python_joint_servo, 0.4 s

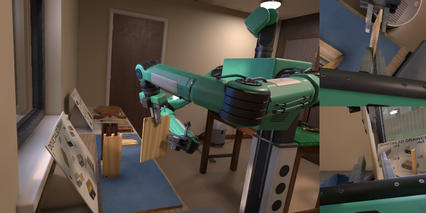R joints 49 34 -106 116 -77 -78 111, 484 -20 217, 84 39 37, 42 -91 0, 30. L joints 84 20 -80 91 -76 95 -83, 538 3 294, -30 -15 -94, -42 91 -1, 5. Torso joints 702. Base. Camera 805 760 506, -33 -92 -19, -94 32 9
right.servo_j([0.847, 0.585, -1.851, 2.032, -1.349, -1.357, 1.945])
right.gripper.move(0.030)
left.servo_j([1.461, 0.356, -1.398, 1.590, -1.333, 1.663, -1.451])
left.gripper.move(0.005)
torso.move(0.702)
base.move(0.000, 0.000, 0.000)

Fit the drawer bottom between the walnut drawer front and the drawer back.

right.servo_j([0.818, 0.609, -1.887, 2.051, -1.401, -1.389, 1.947])
left.servo_j([1.460, 0.357, -1.398, 1.591, -1.334, 1.662, -1.450])
left.gripper.move(0.000)
torso.move(0.703)
